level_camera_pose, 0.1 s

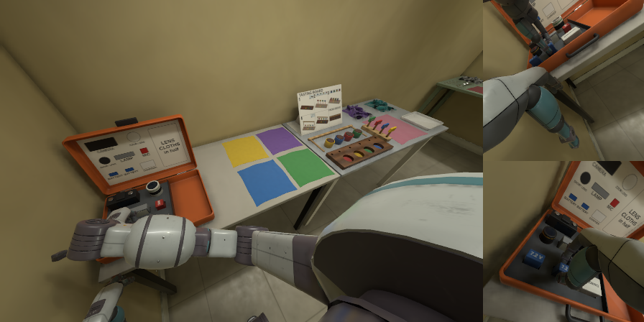R -443 657 258, 0 100 1, -33 -1 94, 17, tips 21 37 153, 30 73 154, 6 76 154. L -381 720 41, -1 100 0, 43 0 -90, 119, tips 21 14 152, 30 -130 154, 6 -130 154. Base. Head -32 45. Camera 1524, 0 71 71, 100 0 0
R389664314500600501467499594017t500500500i500500500m500500500 L405680260499600500543500410119t500500500i500500500m500500500 B500500500 E500500

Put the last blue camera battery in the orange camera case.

R389666314500600501467499594003t503514496i499489496m499496498
